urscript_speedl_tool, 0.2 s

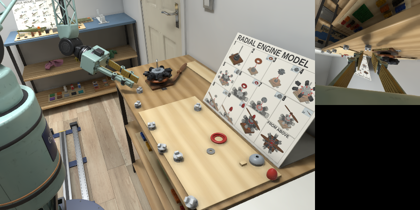R -167 495 1015, 83 44 -35, 39 0 92, 36. Camera 1353, -5 53 84, 100 9 0

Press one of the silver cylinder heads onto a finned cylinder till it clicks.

speedl(in_tool([0.023, 0.000, 0.050, 0.00, 0.00, 0.00]), a=5)
rq_move(203)
